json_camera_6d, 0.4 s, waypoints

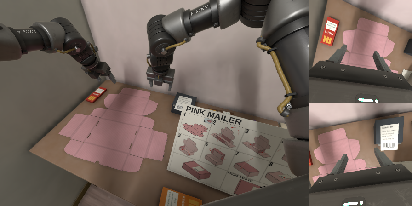R 30 -82 625, 4 39 92, 97 22 -14, 80. L -253 -121 673, 15 40 90, 96 14 -23, 80. Base. Camera 593, 0 -70 -72
{"right": {"position": [0.030, -0.082, 0.625], "rotation": [0.254, -0.893, 0.370, 0.966, 0.217, -0.139], "gripper": 0.080}, "left": {"position": [-0.253, -0.121, 0.673], "rotation": [0.214, -0.907, 0.362, 0.965, 0.138, -0.225], "gripper": 0.080}, "base": [0.000, 0.000, 0.000]}

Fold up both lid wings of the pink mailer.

{"right": {"position": [-0.017, -0.038, 0.738], "rotation": [0.254, -0.900, 0.355, 0.966, 0.220, -0.135], "gripper": 0.080}, "left": {"position": [-0.298, -0.089, 0.788], "rotation": [0.206, -0.921, 0.331, 0.966, 0.138, -0.217], "gripper": 0.080}, "base": [0.000, 0.000, 0.000]}
